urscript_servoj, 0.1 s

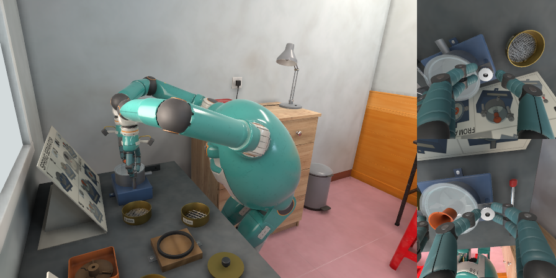R joints 134 58 -91 99 110 -83 152, 511 -93 909, 0 0 -100, 9 -100 0, 17, tips 0 -17 145, 12 16 146, -12 18 146. L joints 138 53 -93 101 -69 80 148, 487 57 910, 0 0 -100, 27 96 0, 31, tips 0 25 145, 12 -24 147, -12 -24 146. Torso joints 355. Base. Camera 500 985 1348, -30 -90 -33, -95 31 2
servoj([2.3427, 1.0048, -1.5965, 1.7235, 1.9139, -1.4490, 2.6544]) # right
rq_move(220) # right
set_thumb([0.000, -0.017, 0.145]) # right
set_index([0.012, 0.016, 0.146]) # right
set_middle([-0.012, 0.018, 0.146]) # right
servoj([2.4028, 0.9327, -1.6311, 1.7687, -1.1988, 1.4045, 2.5823]) # left
rq_move(192) # left
set_thumb([0.000, 0.025, 0.145]) # left
set_index([0.012, -0.024, 0.147]) # left
set_middle([-0.012, -0.024, 0.146]) # left
set_torso([0.355])
set_base([0.000, 0.000, 0.0000])

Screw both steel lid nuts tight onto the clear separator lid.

servoj([2.3442, 1.0059, -1.6017, 1.7258, 1.9139, -1.4479, 2.6951]) # right
rq_move(251) # right
set_thumb([0.000, -0.002, 0.138]) # right
set_index([0.012, 0.007, 0.143]) # right
set_middle([-0.012, 0.006, 0.142]) # right
servoj([2.4125, 0.9313, -1.6478, 1.7676, -1.1901, 1.3933, 2.6152]) # left
rq_move(191) # left
set_middle([-0.012, -0.023, 0.147]) # left
